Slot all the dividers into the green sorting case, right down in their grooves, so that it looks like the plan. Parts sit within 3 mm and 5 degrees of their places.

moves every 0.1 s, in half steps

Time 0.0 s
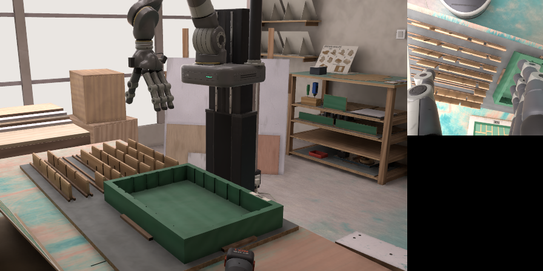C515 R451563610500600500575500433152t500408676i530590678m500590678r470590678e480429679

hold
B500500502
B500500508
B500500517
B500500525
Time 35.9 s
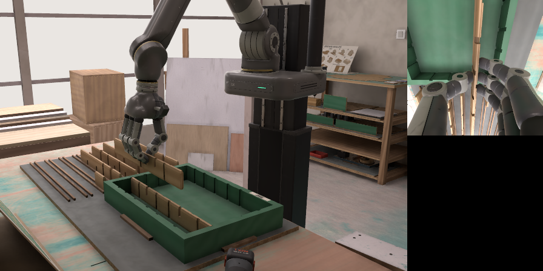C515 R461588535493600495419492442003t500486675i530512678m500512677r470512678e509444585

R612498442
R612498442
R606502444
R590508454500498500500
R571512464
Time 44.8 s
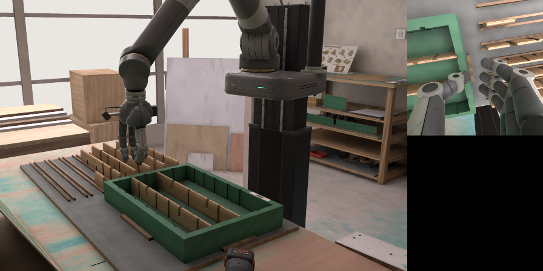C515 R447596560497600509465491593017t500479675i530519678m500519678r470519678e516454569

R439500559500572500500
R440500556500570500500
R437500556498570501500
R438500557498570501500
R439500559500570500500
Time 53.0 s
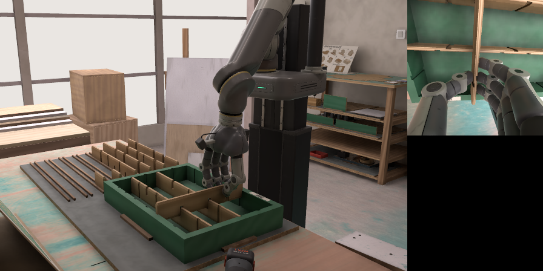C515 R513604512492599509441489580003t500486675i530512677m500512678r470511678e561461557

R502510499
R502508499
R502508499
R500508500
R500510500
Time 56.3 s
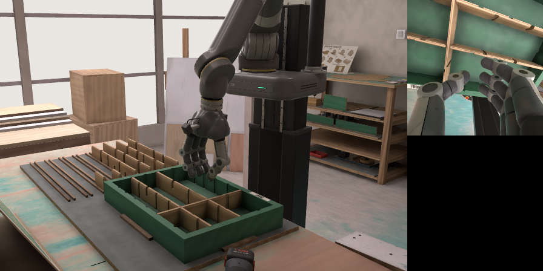C515 R499596526491599506424489565017t500478676i530519678m500519678r470519678e552451563

R410498596500458500500
R410498596502458499500
R412500595500458497500
R413500594499460498500
R415500593500460500500
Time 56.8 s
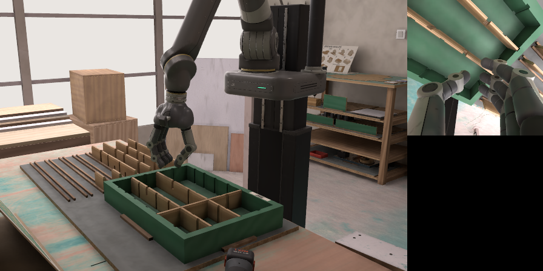C515 R474596552491600502405491530017t500478676i530519678m500519678r470519678e526443575

R417500589500460500500
R417500586502462499500e429496549
R417498586502464499500e440500543
R421500585500464500500e436500554
R420500586500462500500e429502569
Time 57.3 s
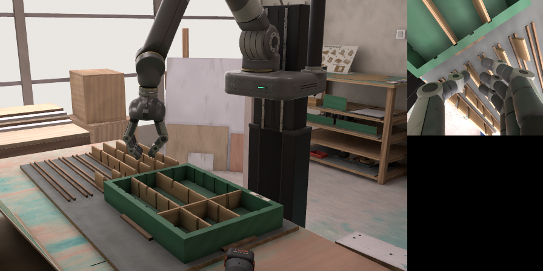C515 R451596575491600499401491494017t500478676i530519678m500519678r470519678e506442590

R415500590500460500500e430506576
R413498591500460497500
R413498591500460497500
R412500592500458500500
R413502591500460500500
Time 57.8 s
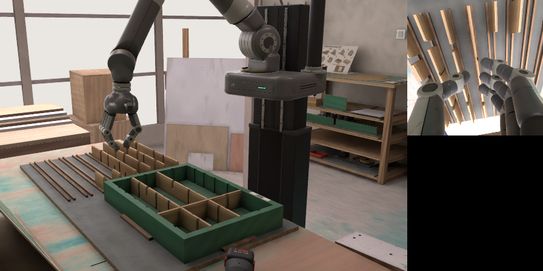C515 R427596600493600497411493456017t500478676i530519678m500519678r470519678e487445611

R428506577500466500500
R445512557500474500500
R469518531500486500500
R487520512
R498522501501500502500
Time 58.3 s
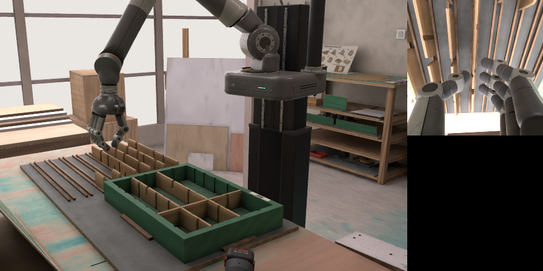C515 R416601610495600496419493442017t500478676i530519678m500519678r470519678e478451623

R500520500
R500512500
hold
hold
hold
hold
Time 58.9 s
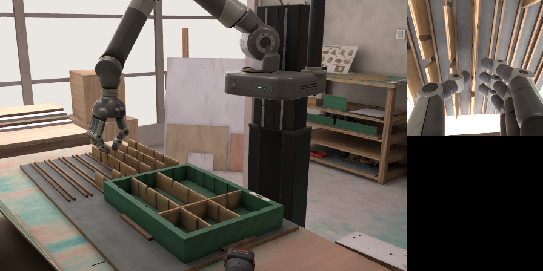C515 R416603610494600496419493442017t500478676i530519678m500519678r470519678e477453622

R500508500
R502518499
R502528499
R502530499t500502500i500498500m500498500r500498500
R500528500t500504498i500498499m500498499r500497499
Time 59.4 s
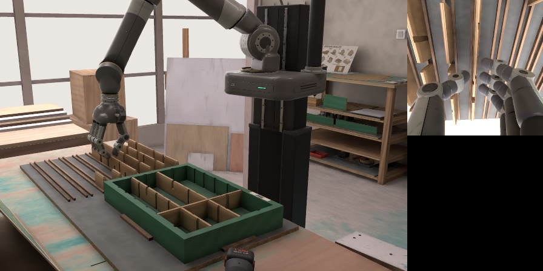C515 R417608610494600496419493442017t500478676i530519678m500519678r470519678e474456622

R500524500t500503500i500497500m500497500r500496500
R500518500t500504500i500495500m500496500r500495500
R500510500
Rt500503501i500495500m500496500r500495500
Rt500504501i500495500m500496500r500495500
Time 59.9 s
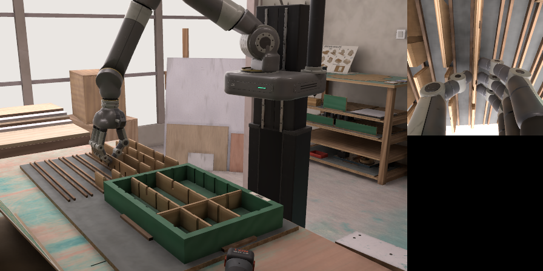C515 R416612610494600496419493442008t500483675i530514678m500514678r470513678e472459621

Rt500499500i500495500m500496500r500499500
Ri500500499m500495500
Rt500511495i500495497m500496498r500494497
R502490499t500522490i500491496m500492496r500488495
R502474499t500530485i500486494m500488494r500485493
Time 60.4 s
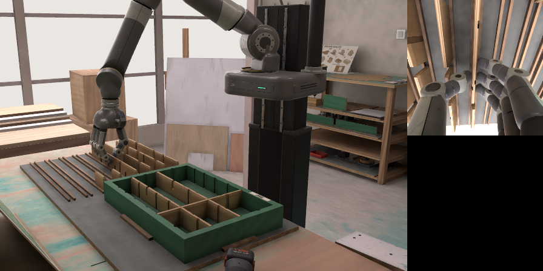C515 R416611610494600496419493442004t500484675i530511677m500511678r470511678e472459621

R500446500r500485494
R500422500t500526487i500485494m500487494
R505414496500502500500
R514418489500508500500
R534440469499522498500
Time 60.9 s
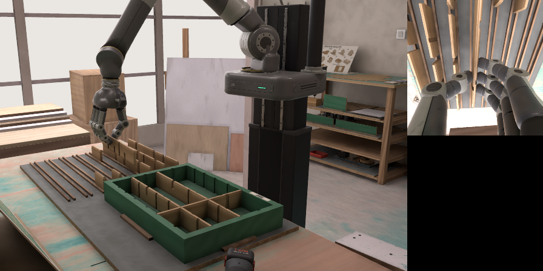C515 R418592609493600496417492444003t500485675i530511678m500511678r470511678e483446622

R556466448499536498500
R572486433500544500500
R580496424500550500500
R585500423502554499500
R583500424502552499500
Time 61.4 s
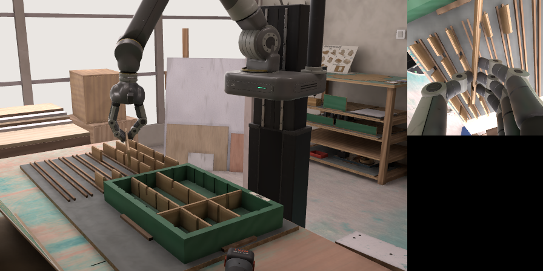C515 R438588592492600499402492484003t500485675i530511678m500511678r470511678e499438606

R580500424500552500500
R580500424500552500500
R581500425500552500500
R583500424500552500500
R581500425500550500500
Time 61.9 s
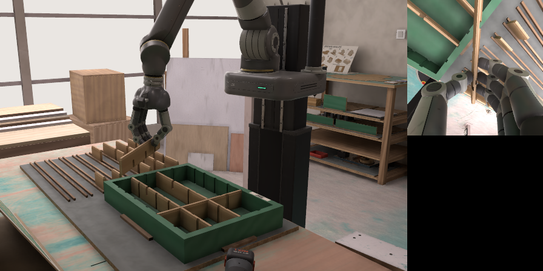C515 R460588571492600503406491533003t500485675i530511678m500511678r470511678e518437589

R581500425500550500500
R581500425500552500500
R583500424500554500500
R573504431500548500500
R559510442500538500500
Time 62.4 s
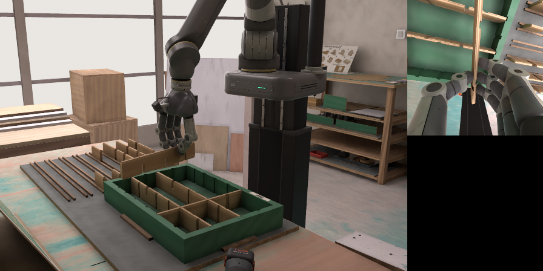C515 R483588551494600507432491573003t500485675i530511678m500511678r470511678e539440576

R538516464500524500500
R518522484500512500500
R505524496
R500522500
R500516500
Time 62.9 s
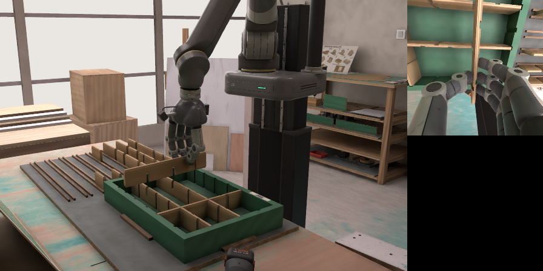C515 R488594546495600508442491581003t500485675i530511678m500511678r470511678e542445570

hold
hold
hold
hold
R500500500
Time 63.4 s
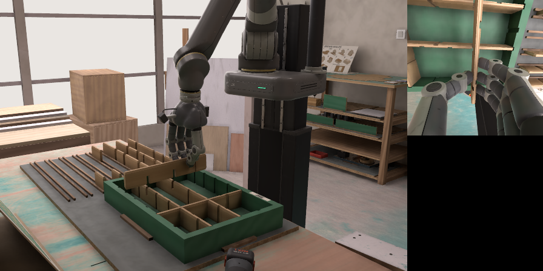C515 R488595546495600508442491581003t500485675i530511678m500511678r470511678e542445570

R501504502498500504500
R500506503498498504500
R501508502
R500510500498500501500
R500510500m500486493
